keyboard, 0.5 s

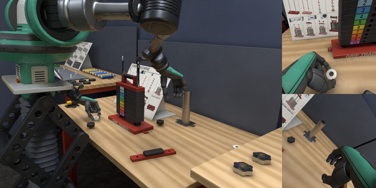R 135 263 983, 10 99 -8, 77 -3 64, 36, tips 15 22 124, 21 73 125, 4 72 125, -13 72 122, -28 75 109. L -242 462 1245, 37 87 -32, -63 -1 -77, 16, tips 15 -25 124, 16 -67 125, 7 -43 71, -10 -40 63, -21 -39 56. Base. Camera 483, 0 25 97, 100 -2 0

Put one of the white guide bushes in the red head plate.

L> r8 x15 middle 0 0 -4 ring 0 0 -2 little -1 -1 -2
